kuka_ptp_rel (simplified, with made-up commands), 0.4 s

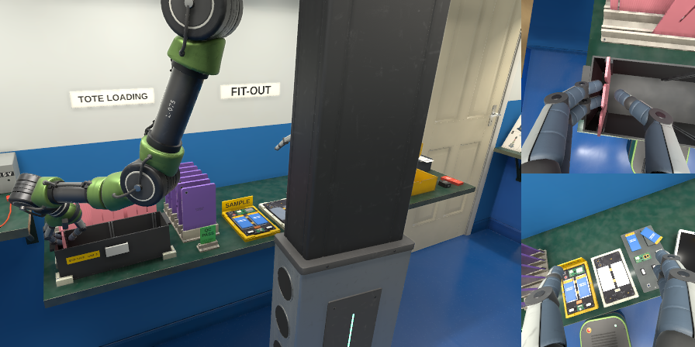R joints 15 -6 117 48 -79 73, 556 -243 1118, 65 -4 -76, -13 -99 -6, 126, tips 0 -75 146, 12 74 147, -12 74 147. L joints 55 15 68 42 -96 32, 459 563 938, 44 13 -89, 15 -99 -7, 15, tips 0 18 145, 12 -16 147, -12 -12 144. Torso joints 831. Base. Camera -631 396 1542, 86 -36 -37, -37 -93 3

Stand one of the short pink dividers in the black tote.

L: PTP_REL {A1 0.00, A2 -0.32, A3 1.54, A4 0.09, A5 -0.91, A6 0.82}
L: GRIP(22.5)
L: SET_middle({middle_x 0.0, middle_y -2.3, middle_z 1.0})
